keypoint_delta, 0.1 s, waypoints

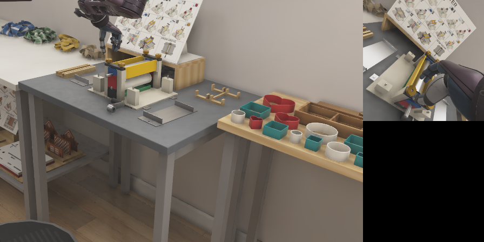R -238 404 1523, 1 100 -1, 65 0 76, 36, tips 12 15 105, 20 64 105, 5 64 105, -8 34 55, -18 33 50. Base. Camera 1415, 3 40 91, 100 -8 0

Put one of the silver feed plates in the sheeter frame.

R501500500495499497500499504t500500500m500500500l500500500 B500500500
